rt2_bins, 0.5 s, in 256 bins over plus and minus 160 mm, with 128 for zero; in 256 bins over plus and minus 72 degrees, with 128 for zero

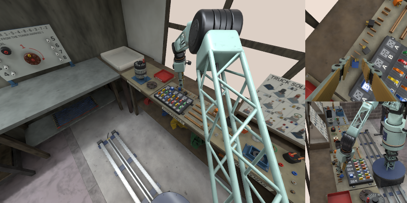R 793 643 76, 15 -21 -97, -89 -45 -4, 42. Base. Camera 35 267 710, 47 48 -74, 71 -70 0

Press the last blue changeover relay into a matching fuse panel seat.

0 130 127 119 124 127 129 195 128 128 128
